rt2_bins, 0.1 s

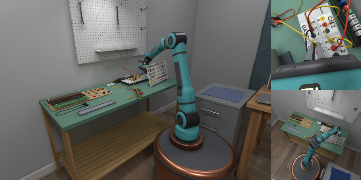R 742 -171 824, 8 57 -82, 99 -14 0, 10. Base. Camera -418 1000 1252, 68 -65 -34, -70 -72 -2

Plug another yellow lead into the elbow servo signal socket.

0 128 128 126 127 128 128 255 128 128 128
